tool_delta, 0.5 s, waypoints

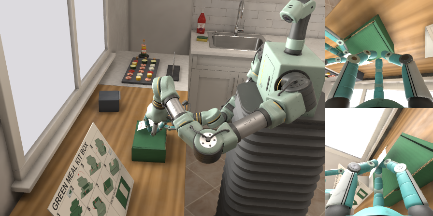R 27 757 1253, -99 14 4, 14 99 0, 0, tips 0 -10 146, 6 2 146, -5 2 147. L -4 728 1127, -14 96 24, -7 23 -97, 11, tips 0 14 146, 12 -7 147, -12 -7 147. Base. Camera 1765, 2 48 88, 100 -5 0

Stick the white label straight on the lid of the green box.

R503534504486500500501t500510495i487494492m515493490 L456429563485515497501t500500500i500500500m499500500 B500500500
